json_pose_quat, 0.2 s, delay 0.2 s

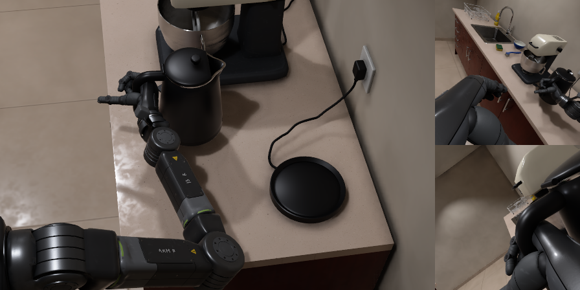R 561 -347 191, 66 74 -16, 75 -62 24, 29, tips 15 -12 123, 19 29 91, 5 34 71, -8 27 71, -15 26 77. L 389 23 384, -21 -77 -60, -97 25 2, 96, tips 15 12 123, 21 -106 124, 4 -106 125, -13 -107 122, -28 -104 102. Camera -610 -364 1445, 60 -12 -79, -15 -99 3
{"right": {"position": [0.561, -0.347, 0.191], "rotation": [0.191, -0.652, -0.394, -0.619], "gripper": 0.029, "thumb": [0.015, -0.012, 0.123], "index": [0.019, 0.029, 0.091], "middle": [0.005, 0.034, 0.071], "ring": [-0.008, 0.027, 0.071], "little": [-0.015, 0.026, 0.077]}, "left": {"position": [0.389, 0.023, 0.384], "rotation": [0.357, 0.553, -0.704, 0.267], "gripper": 0.096, "thumb": [0.015, 0.012, 0.123], "index": [0.021, -0.106, 0.124], "middle": [0.004, -0.106, 0.125], "ring": [-0.013, -0.107, 0.122], "little": [-0.028, -0.104, 0.102]}}

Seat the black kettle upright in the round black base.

{"right": {"position": [0.499, -0.424, 0.199], "rotation": [0.177, -0.660, -0.414, -0.601], "gripper": 0.030, "index": [0.019, 0.029, 0.086], "middle": [0.005, 0.036, 0.068], "ring": [-0.009, 0.029, 0.067], "little": [-0.009, 0.027, 0.073]}, "left": {"position": [0.388, 0.024, 0.384], "rotation": [0.357, 0.553, -0.703, 0.268]}}
